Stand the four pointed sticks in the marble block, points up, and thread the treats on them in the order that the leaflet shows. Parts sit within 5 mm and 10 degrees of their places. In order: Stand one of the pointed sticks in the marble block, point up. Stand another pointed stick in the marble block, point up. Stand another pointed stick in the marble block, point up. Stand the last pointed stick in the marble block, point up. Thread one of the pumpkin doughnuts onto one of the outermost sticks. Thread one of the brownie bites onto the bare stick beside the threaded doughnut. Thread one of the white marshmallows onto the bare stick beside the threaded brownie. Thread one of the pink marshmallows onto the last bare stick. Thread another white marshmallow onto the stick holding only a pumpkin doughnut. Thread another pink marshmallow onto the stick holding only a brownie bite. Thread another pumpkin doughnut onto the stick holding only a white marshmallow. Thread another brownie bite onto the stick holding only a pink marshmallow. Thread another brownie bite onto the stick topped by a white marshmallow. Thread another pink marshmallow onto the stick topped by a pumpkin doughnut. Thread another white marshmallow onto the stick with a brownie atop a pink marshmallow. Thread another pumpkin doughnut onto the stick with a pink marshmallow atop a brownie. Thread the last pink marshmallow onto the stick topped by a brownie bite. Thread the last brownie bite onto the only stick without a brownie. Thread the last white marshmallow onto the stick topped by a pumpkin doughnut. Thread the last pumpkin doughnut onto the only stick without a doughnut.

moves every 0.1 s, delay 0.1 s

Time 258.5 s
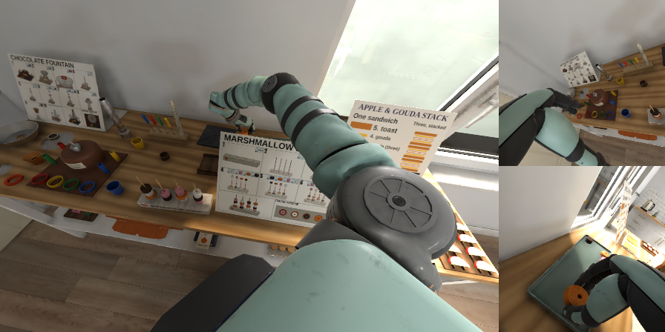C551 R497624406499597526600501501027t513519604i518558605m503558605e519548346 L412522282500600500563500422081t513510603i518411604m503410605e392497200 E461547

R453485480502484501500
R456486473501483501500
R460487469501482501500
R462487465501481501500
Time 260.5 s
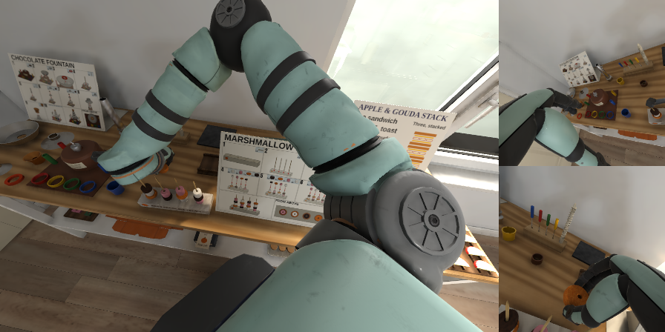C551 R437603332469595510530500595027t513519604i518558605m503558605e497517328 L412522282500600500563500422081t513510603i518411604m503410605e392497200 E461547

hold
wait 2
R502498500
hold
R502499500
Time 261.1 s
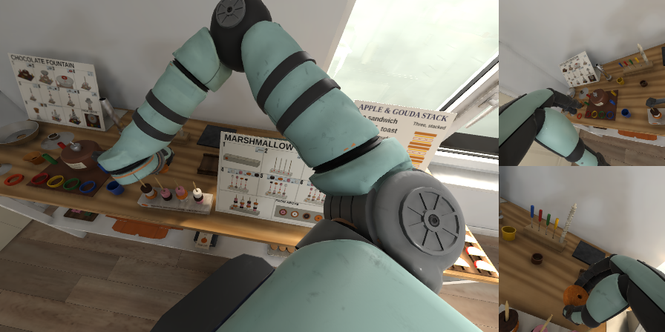C551 R437603333469595510530500595027t513519604i518558605m503558605e497517328 L412522282500600500563500422081t513510603i518411604m503410605e392497200 E461547

hold
hold
R494499494t500510498i500494499m500496498
R488500488
R488501488
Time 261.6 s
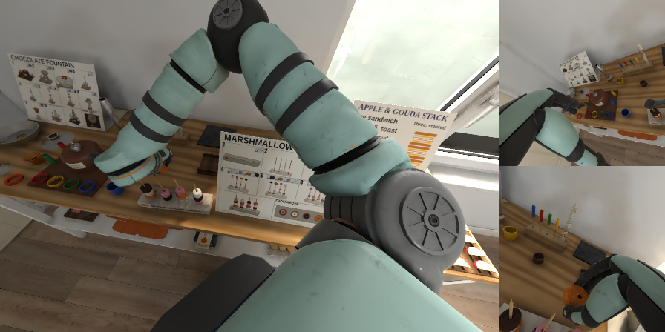C551 R435604331470595510531500595026t513519604i518557605m503558604e496517327 L412522282500600500563500422081t513510603i518411604m503410605e392497200 E461547

R490503490500499501500
R495504495
R500505499
R502506500
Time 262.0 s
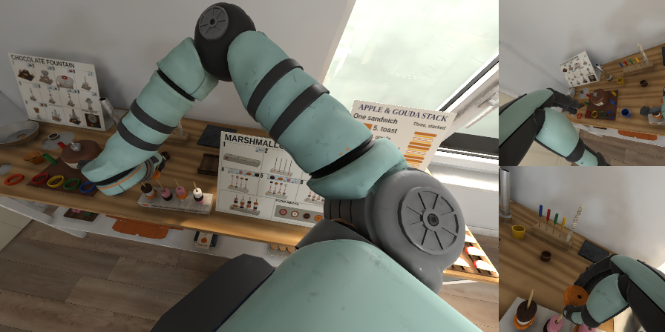C551 R431606328469595510530500595026t512519604i518557605m503558604e492520325 L412522282500600500563500422081t513510603i518411604m503410605e392497200 E461547

R502507500
R501512500
R501518499
R501525499
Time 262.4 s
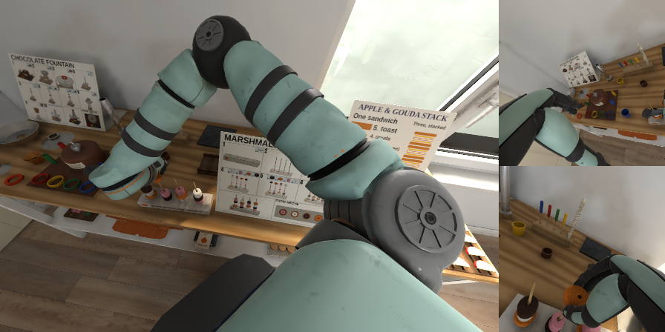C551 R431611328469595509530500595026t512519604i518557605m503558604e490523325 L412522282500600500563500422081t513510603i518411604m503410605e392497200 E461547

R501530500
R501528500
R501523500
R502517500
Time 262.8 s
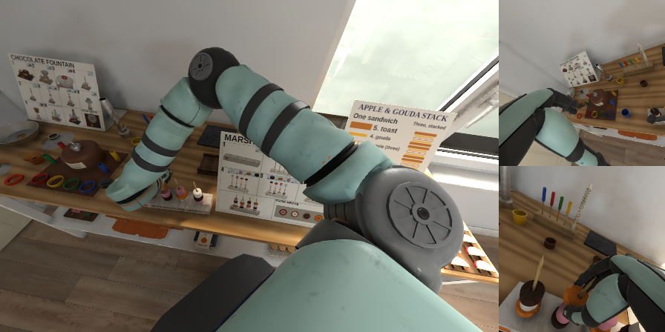C551 R431624328469595509530500595026t512519604i518557605m503558604e487532325 L412522282500600500563500422081t513510603i518411604m503410605e392497200 E461547

R501511500
R501505499
hold
hold
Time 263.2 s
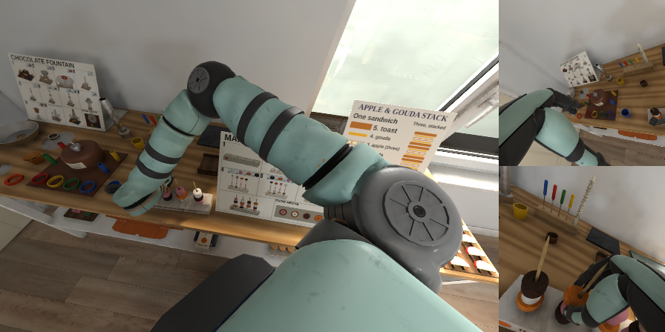C551 R431628328469595510530500595026t512519604i518557605m503558604e486537324 L412522282500600500563500422081t513510603i518411604m503410605e392497200 E461547

R502499500t500505500i500497500m500498500
Rt500499500i500499500m500499500
R501499500i500501500m500501500
R501498500t500499500i500502500m500502500
R502490499t500499500i500503500m500503500
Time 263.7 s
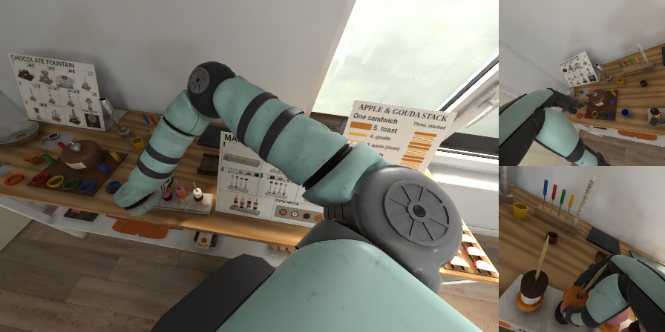C551 R431628328469595509530500595029t512517604i518558605m503558604e486537324 L412522282500600500563500422081t513510603i518411604m503410605e392497200 E461547

R502478499t500498500i500503500m500503500
R502465499t500493500i500508500m500507500
R503454500i500508500m500507500
R506449504500502499500t501496500m500506501
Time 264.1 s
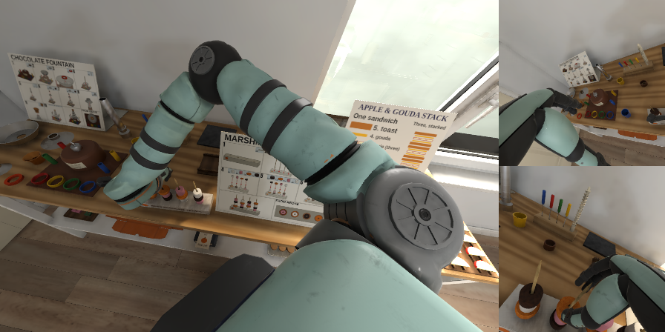C551 R431617328468594510530500595039t512513604i518564605m503564605e488530325 L412522282500600500563500422081t513510603i518411604m503410605e392497200 E461547

R509449511500505499500
R516455522500510500500
R523463532500514500500
R527469537500515500500
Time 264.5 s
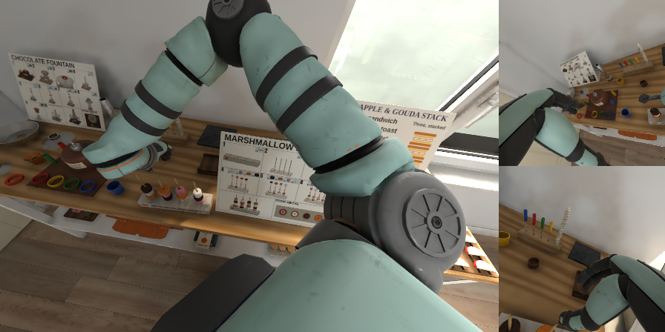C551 R436597335470594513540500592045t513510604i518568605m503568605e496515326 L412522282500600500563500422081t513510603i518411604m503410605e392497200 E461547

R530473539500516500500
R534479538500518499500e526492511
R538485536500519499500e525497512
R541495534500519500500
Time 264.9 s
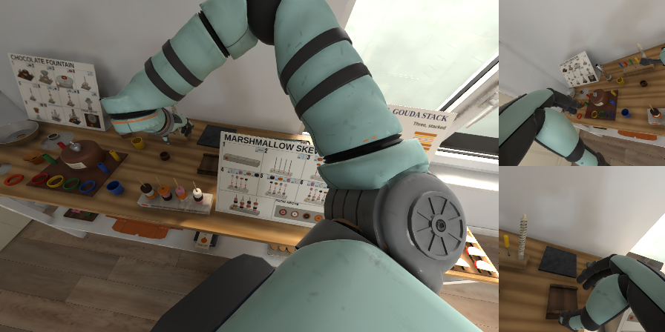C551 R450587352474595519561501579046t513510604i518568605m503568605e508508330 L412522282500600500563500422081t513510603i518411604m503410605e392497200 E461547

R544502532501519500500
R546507530501519499500
R546509528500519499500
R546510528500519500500
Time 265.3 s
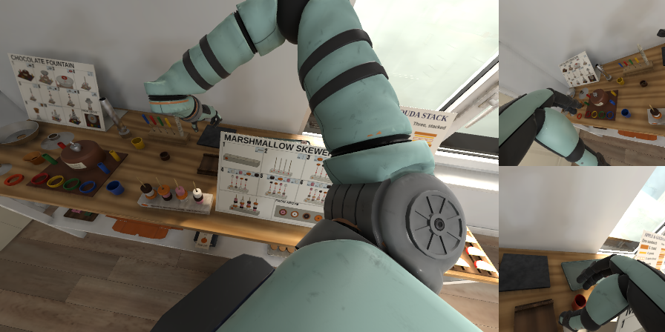C551 R469589366481595526581501558046t513510604i518568605m503568605e520509336 L412522282500600500563500422081t513510603i518411604m503410605e392497200 E461547

R545511527501519500500
R546512526501519499500
R547514524500519499500
R547516521500518500500
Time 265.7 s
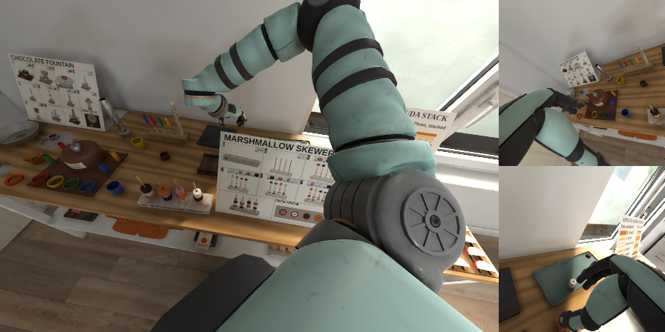C551 R489594378489595530595500533046t513510604i518568605m503568605e530512340 L412522282500600500563500422081t513510603i518411604m503410605e392497200 E461547

R547517519500518500500e525520510
R547519517500517499500e524521509
R548521515501517499500e522520507
R547523511501517500500e519517505
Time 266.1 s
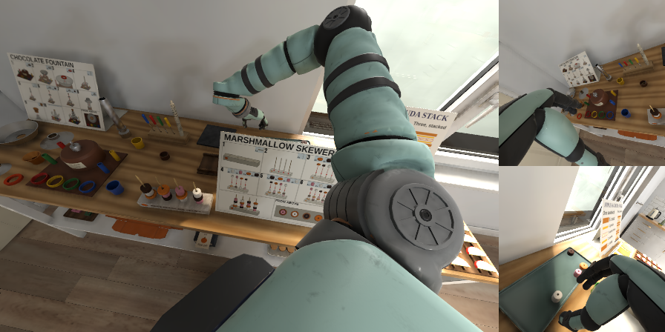C551 R510603387498595532600500506046t513510604i518568605m503568605e540520344 L412522282500600500563500422081t513510603i518411604m503410605e392497200 E461547

R546525509500516500500e518518504
R546525507500516500500e522523504
R546526505501516500500e522525504
R546527504501515500500
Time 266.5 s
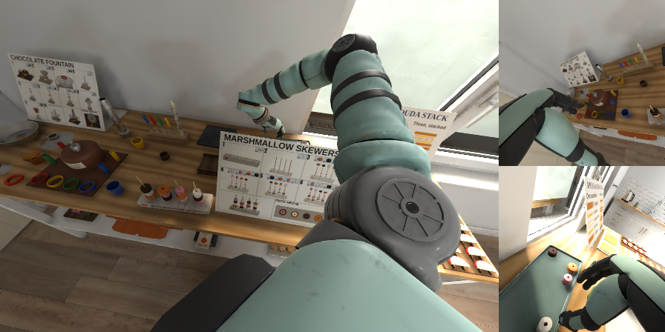C551 R531615391506595531598500481046t513510604i518568605m503568605e550529346 L412522282500600500563500422081t513510603i518411604m503410605e392497200 E461547

R546528504500515500500
R545527504500515500500
R542527504500514500500
R529529502500509500500
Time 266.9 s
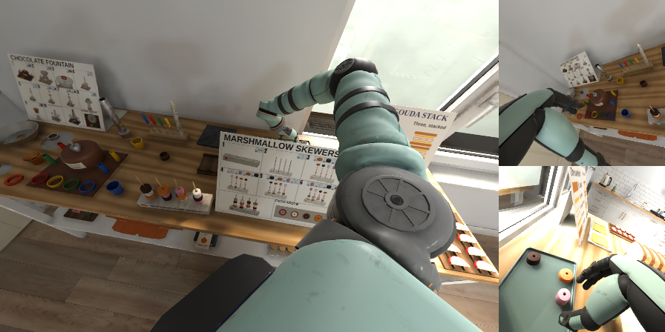C551 R551628394513595529591500458046t513510604i518568605m503568605e557538347 L411522282500600500563500422081t513510603i518411604m503410605e391497200 E461547

R514528500501504500500
R504516499501502500500
R501504498
hold
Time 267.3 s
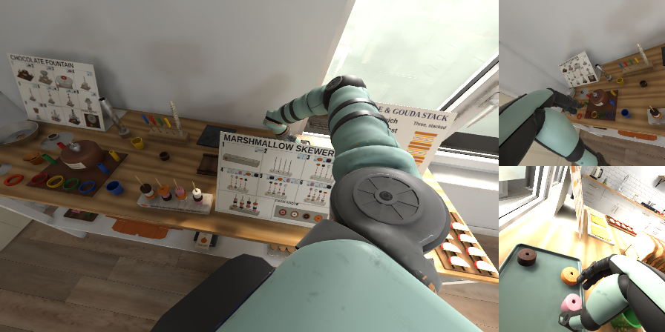C551 R557638394515595528588500452046t513510604i518568605m503568605e557547347 L411522282500600500563500422081t513510603i518411604m503410605e391497200 E461547

hold
hold
hold
R499498499
R498497499
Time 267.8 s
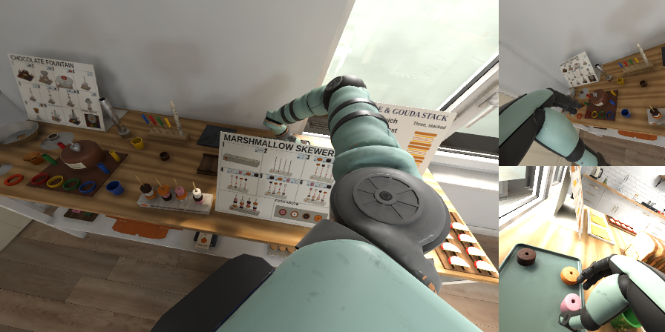C551 R557638394515595528588500452046t513510604i518568605m503568605e557547347 L411522282500600500563500422081t513510603i518411604m503410605e391497200 E461547

hold
hold
R500498498
hold
R501502498t500506500i500495500m500495500
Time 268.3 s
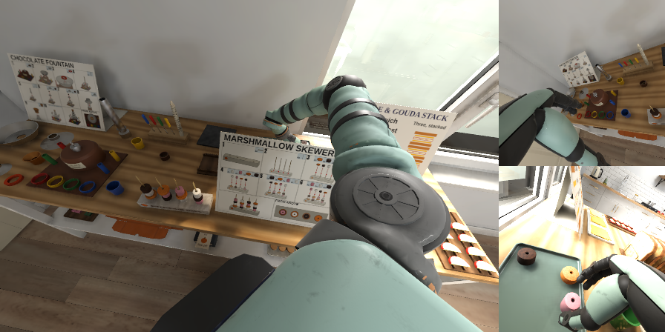C551 R557638394515595528588500452046t513510604i518568605m503568605e557547347 L411522282500600500563500422081t513510603i518411604m503410605e391497200 E461547

R503508496
R504511496i500495500m500495500
R503512497t500504500i500495500m500495500
R502509498t500504500i500495500m500495500
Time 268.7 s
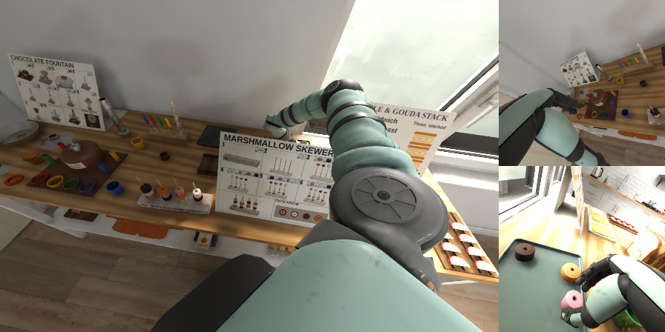C551 R558642393515595528588500452035t513515604i518563605m503563605e557549347 L411522282500600500563500422081t513510603i518411604m503410605e391497200 E461547

R501505498i500495500m500495500
R500502498t500504500i500496500m500494500
Rt500504500i500496500m500494500
Rt500504500i500496500m500494500
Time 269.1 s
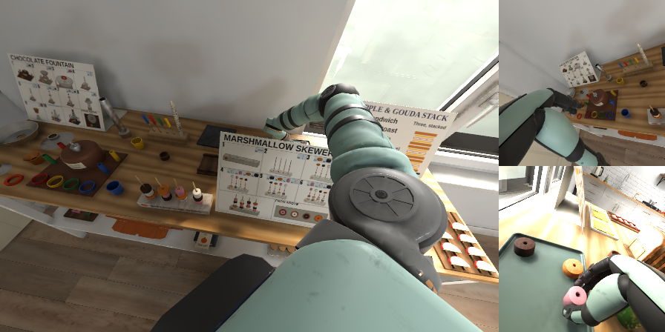C551 R558645393515595528588500452025t513520604i518557605m503556606e556552347 L411522282500600500563500422081t513510603i518411604m503410605e391497200 E461547

Rt499504500i500495500m500494500
Rt500501500i499500500m500499500
R500498499t500505499i499498499m501499499
R500492499t500507498
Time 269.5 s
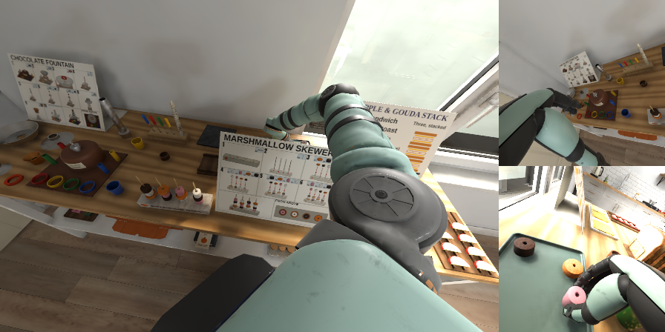C551 R558645393515595528588500452022t513520605i518555605m503553606e556552347 L411522282500600500563500422081t513510603i518411604m503410605e391497200 E461547

R500481499t500508498i500496499m500496498
R492472501500498499500t500506499
R480469504500496499500
R467473507500495500500
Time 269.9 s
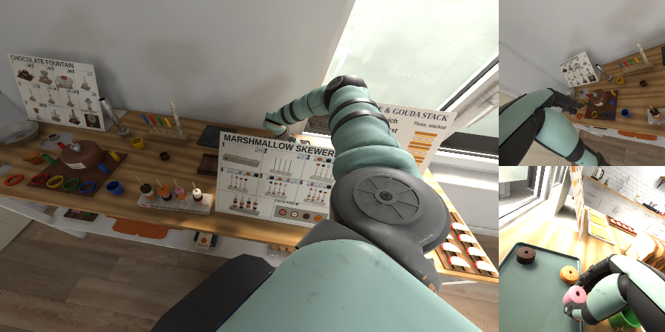C551 R556637394515595529589500454019t513522604i518554605m503553605e557547347 L411522282500600500563500422081t513510603i518411604m503410605e391497200 E461547

R456479510500493500500
R451483512500492500500
R451485512500491500500
R452485511501491500500
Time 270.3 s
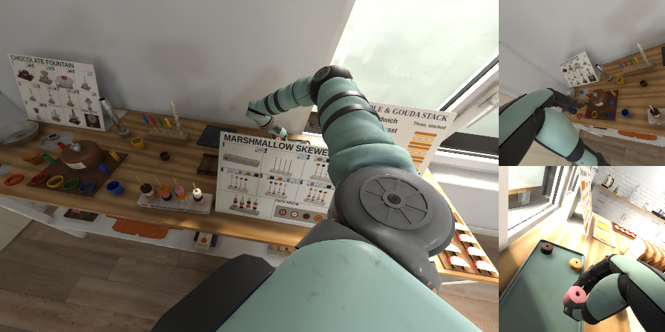C551 R537629399512595530593500464019t513522605i518554605m503552605e547543349 L411522283500600500563500422081t513510603i518411604m503410605e392497200 E461547

R452484511501492500500
R451484510500492500500
R451485509500491500500
R450486508501490500500
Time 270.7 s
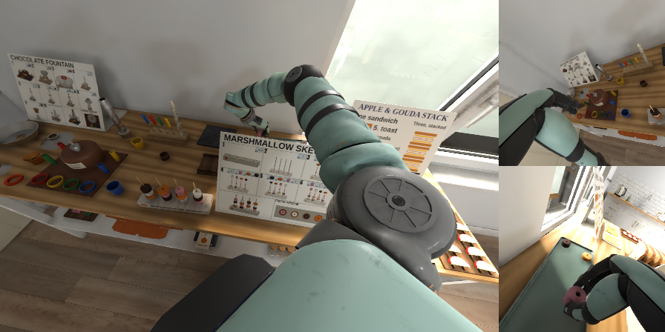C551 R515623404508595531597499476019t513522605i518554605m503552605e532544348 L412522282500600500563500422081t513510603i518411604m503410605e392497200 E461547

R450487505501489500500
R450488501501489501500
R450488498501488501500
R450490494501486500500
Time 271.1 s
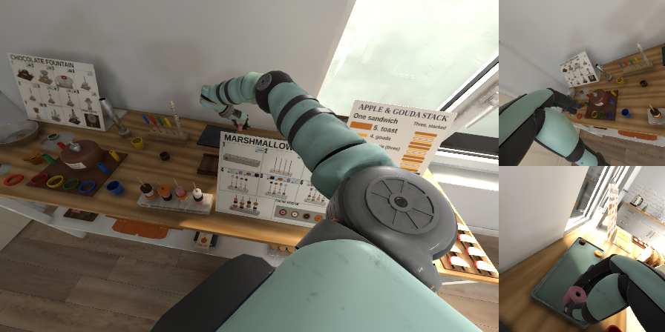C551 R492618406502595532600500492018t513522605i518554605m503552605e516546345 L412522282500600500563500422081t513510603i518411604m503410605e392496200 E461547

R451492490501485500500
R452494486500485500500
R452495482500484500500
R453496479500483501500t500506499m501498500
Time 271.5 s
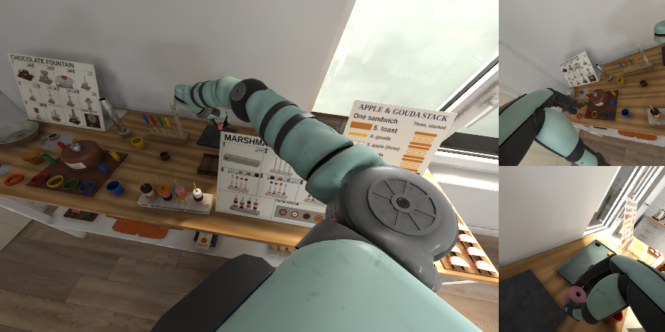C551 R470615402496595532599499515018t513522605i518554605m503552605e502549338 L412522282500600500563500422081t513510603i518411604m503410605e392496200 E461547

R455498476501483501500
R457500473501483500500
R458500472500482500500
R458500471500482501500
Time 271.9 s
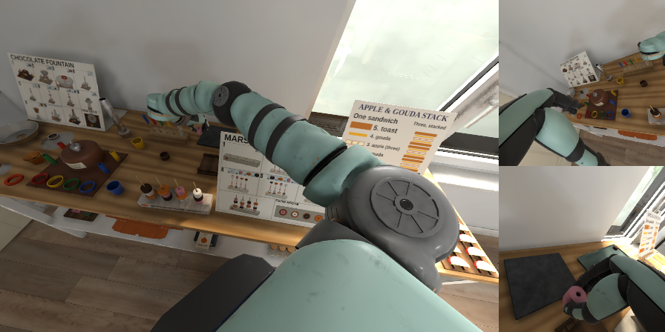C551 R449615391488595530592499540018t513523605i518554605m504553606e494548332 L412522282500600500563500422081t513510603i518411604m503410605e392496200 E461547

R458500470500482501500
R461497469500482501500
R466495467500482501500
R471493464500482500500
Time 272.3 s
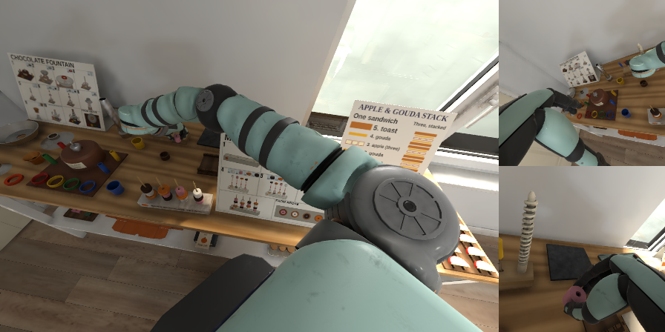C551 R431615378480594526577499564018t513523605i518554605m504553606e487547326 L412522282500600500563500422081t513510603i518411604m503410605e392497200 E461547

R476489460500482500500
R482486457499482501500
R487483455499482501500
R491481454499482500500
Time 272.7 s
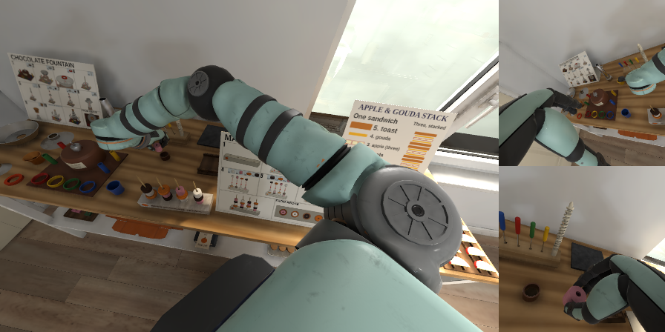C551 R420611359473594519557500582018t513523605i518554605m504553606e485538324 L412522282500600500563500422081t513510603i518411604m503410605e392497200 E461547

R494480454499483500500
R496481459499485500500e505481499
R497484467500487500500
R499490478500492500500
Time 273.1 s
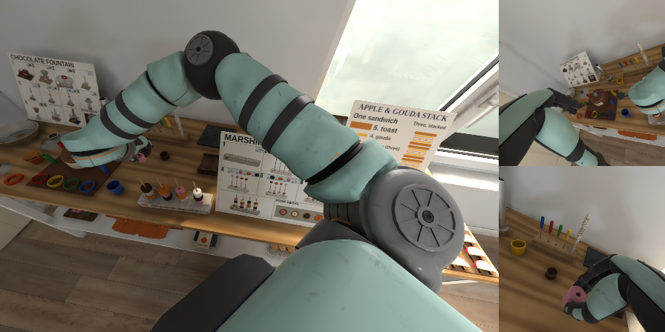C551 R417603340469594512534500594018t513523605i518554605m504553606e487526323 L412522282500600500563500422081t513510603i518411604m503410605e392496200 E461547

R500495491499497500500
R501498498
hold
hold
hold
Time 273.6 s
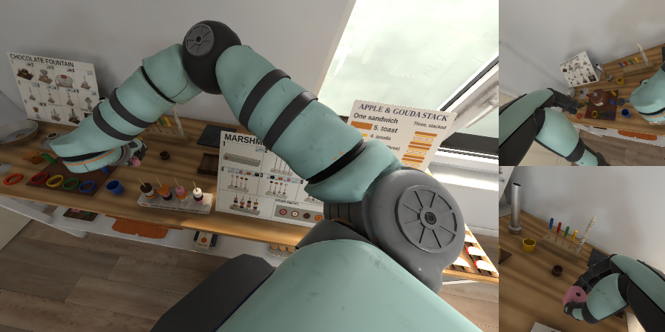C551 R417601336469594510530500595018t513523605i518554605m504553606e487524322 L412522282500600500563500422081t513510603i518411604m503410605e392496200 E461547

hold
R503499501
hold
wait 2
R502499490
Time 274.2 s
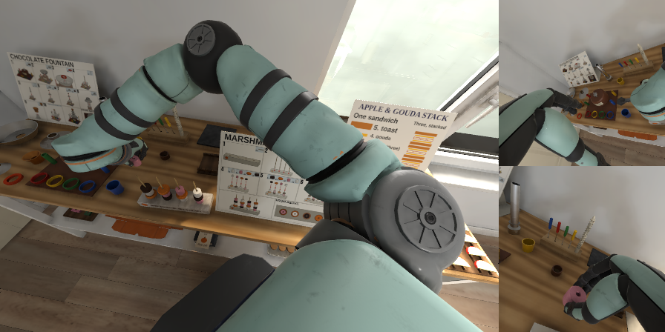C551 R417601336469594510530500595018t513523605i518554605m504553606e487524322 L412522282500600500563500422081t513510603i518411604m503410605e392496200 E461547

R502500481
R502501480
R502503484
R501504492
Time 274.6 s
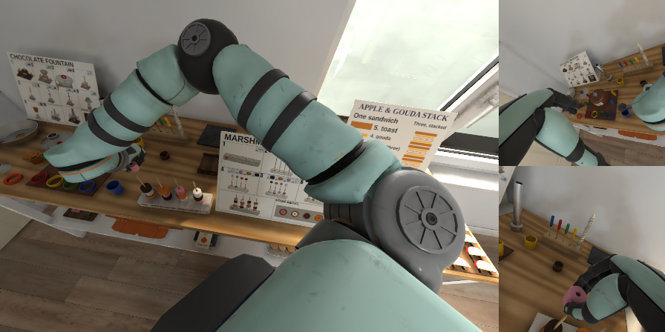C551 R417602330469594510530500595018t513523605i518554605m504553606e486523320 L412522282500600500563500422081t513510603i518411604m503410605e392496200 E461547

R501505498
R502506500
R502507500t501505499
R501514500
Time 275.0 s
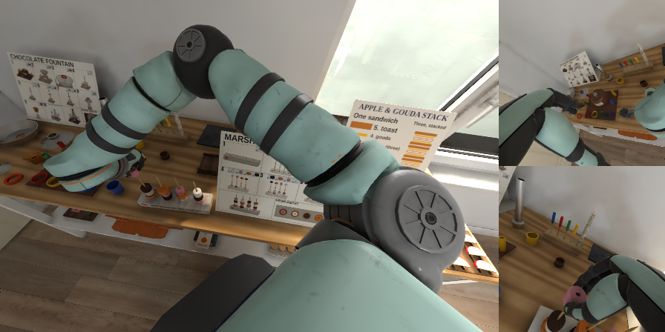C551 R417605328469594510530500595018t513523605i518554605m504553606e485525319 L412522282500600500563500422081t513510603i518411604m503410605e392496200 E461547

R500522501
R500527501
R501529501
R501522502
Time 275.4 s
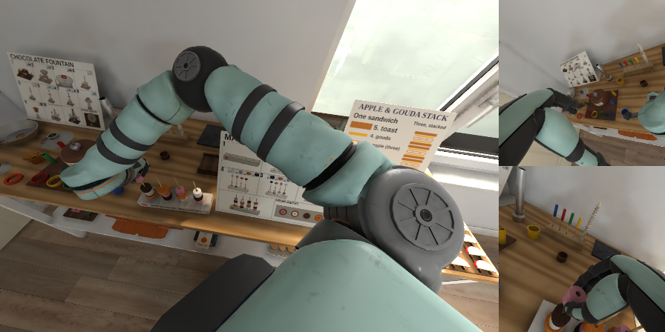C551 R417614329469595510530500595018t514523605i518554605m504553606e482532319 L412522282500600500563500422081t513510603i518411604m503410605e392496200 E461547

R501513501
R501506500
hold
hold
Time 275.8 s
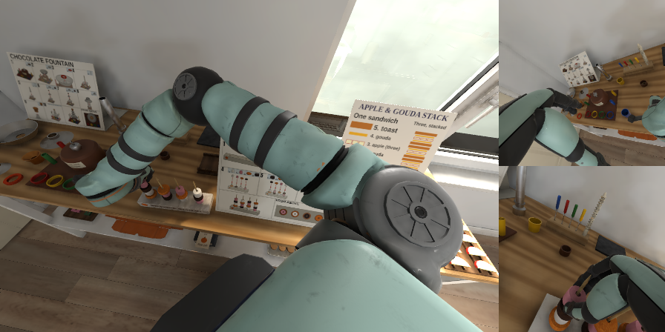C551 R417622329469595510530500595018t514523605i518554605m504553606e481537319 L412522282500600500563500422081t513510603i518411604m503410605e392496200 E461547

hold
hold
Rt500503499i500499499m500499499
R501499500t499500500i500499500m500499500
Rt500499500i500501500m500501500
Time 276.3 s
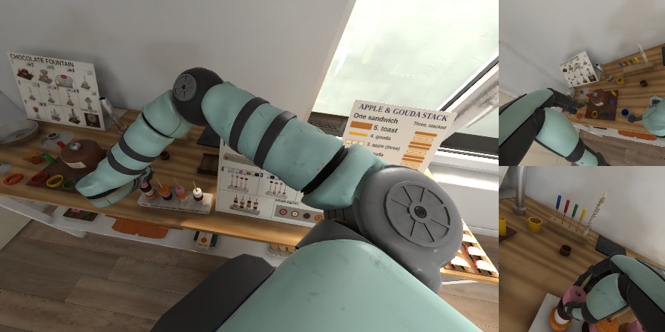C551 R416622329469594510530500595018t514523605i518554605m504553606e481538319 L412522282500600500563500422081t513510603i518411604m503410605e392496200 E461547

R502498500t500498500i500502500m500502500
R502490500t500498500i500503500m500503500
R503479500t500497500i500503500m500503500
R503466499t500493500i500508500m500510500
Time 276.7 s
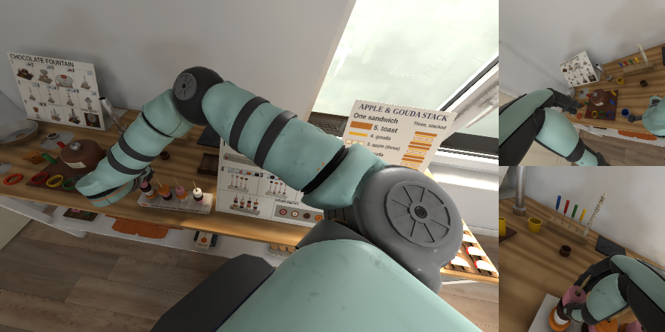C551 R417620329469594510530500595023t513520605i518556605m504555606e481536319 L412522282500600500563500422081t513510603i518411604m503410605e392496200 E461547

R505457502500501500500t500490500i500511501m500513500
R516463513500507499500i500509500
R529475525500513499500t500496500m500505499
R536487533499517500500
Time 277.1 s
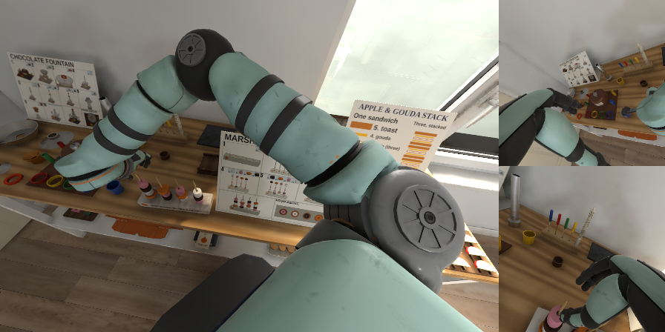C551 R420605332469594511534500594042t513512605i518566606m504567606e486525321 L412522282500600500563500422081t513510603i518411604m503410605e392496200 E461547

R539494537499519500500
R540498538500519499500
R541498537500519499500e522501518
R541499536500519499500
